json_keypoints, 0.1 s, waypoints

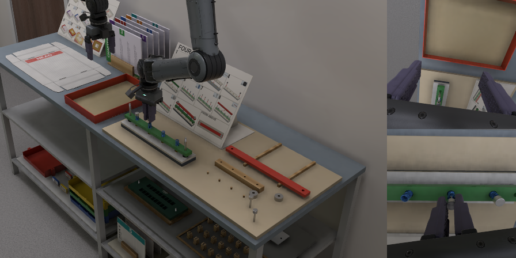R 31 -33 112, 0 0 -100, -21 98 0, 14. L 40 291 266, 0 0 -100, 100 0 0, 94. Base. Camera -1023 -1422 1145, 58 62 -53, 74 -67 2
{"right": {"points": [31.9, -32.6, 232.3, 34.9, -49.4, 112.3, 27.8, -15.7, 112.4]}, "left": {"points": [39.9, 290.9, 385.7, 97.2, 290.7, 265.8, -16.8, 290.9, 265.5]}, "base": [0.0, 0.0, 0.000]}

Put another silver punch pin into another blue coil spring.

{"right": {"points": [31.9, -32.6, 228.3, 33.4, -42.3, 108.3, 29.3, -22.7, 108.3]}, "left": {"points": [40.1, 291.1, 386.1, 97.3, 290.9, 266.3, -16.7, 291.0, 266.0]}, "base": [0.0, 0.1, 0.000]}
